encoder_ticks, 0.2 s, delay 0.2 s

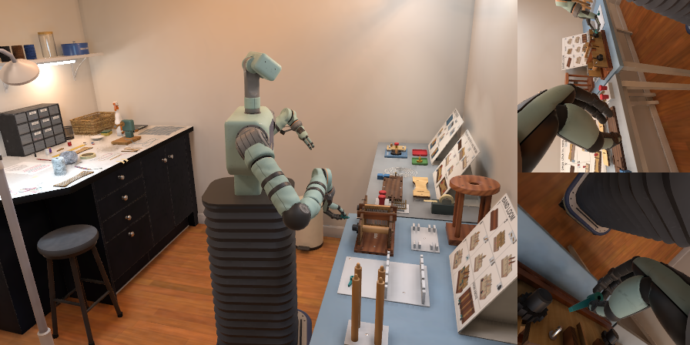R joints 32 44 -56 129 65 -91 -63, 356 -96 95, 79 11 -60, -58 42 -69, 8, tips 13 28 104, 19 49 105, 5 48 105. L joints -27 37 56 123 130 -109 -54, 234 485 222, 50 18 -85, -37 93 -3, 23, tips 13 -22 105, 20 -57 106, 6 -57 105. Torso joints 338. Base. Camera 236 -1624 818, -13 94 -33, 99 11 -6
2412,2551,1406,3515,2782,1017,1334,8,13,28,104,19,49,105,5,48,105,1742,2471,2681,3451,3525,808,1436,23,13,-22,105,20,-57,106,6,-57,105,338,0,0,2048

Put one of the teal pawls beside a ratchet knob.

2344,2416,1380,3471,2467,1082,1412,0,13,38,101,19,46,104,5,43,103,1742,2471,2681,3450,3525,808,1436,23,13,-21,105,20,-57,106,6,-57,105,338,0,0,2048
